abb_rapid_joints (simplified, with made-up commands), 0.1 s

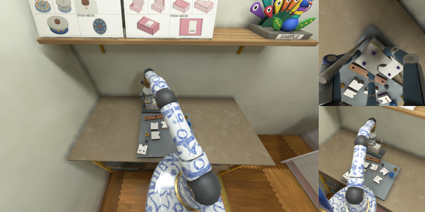R joints -25 61 -10 47 15 68 96, 661 257 132, 5 11 -99, 16 -98 -10, 61, tips 0 -36 146, 36 17 146, -35 19 146. Torso joints 575. Base. Camera 18 152 776, 66 1 -75, 1 -100 0
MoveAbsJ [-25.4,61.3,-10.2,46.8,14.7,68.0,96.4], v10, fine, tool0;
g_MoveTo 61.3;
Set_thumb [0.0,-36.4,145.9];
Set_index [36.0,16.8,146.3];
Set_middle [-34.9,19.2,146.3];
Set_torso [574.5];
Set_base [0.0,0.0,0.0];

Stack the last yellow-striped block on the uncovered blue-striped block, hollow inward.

MoveAbsJ [-24.8,62.1,-9.7,46.9,15.5,66.7,96.3], v40, fine, tool0;
g_MoveTo 46.3;
Set_thumb [0.0,-35.5,145.5];
Set_index [27.6,15.3,144.5];
Set_middle [-25.6,16.8,144.5];
Set_base [0.0,-0.1,0.0];
